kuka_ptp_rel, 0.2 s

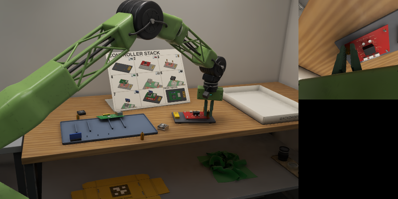R joints 15 57 66 0 58 -41, 1035 -267 846, -1 0 -100, -43 90 1, 12. Torso joints 580. Base. Camera -243 -797 1402, 78 52 -33, 56 -83 2

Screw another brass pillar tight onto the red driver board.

PTP_REL {A1 0.11, A2 -0.02, A3 0.07, A4 0.33, A5 -0.23, A6 17.19}
GRIP(6.5)
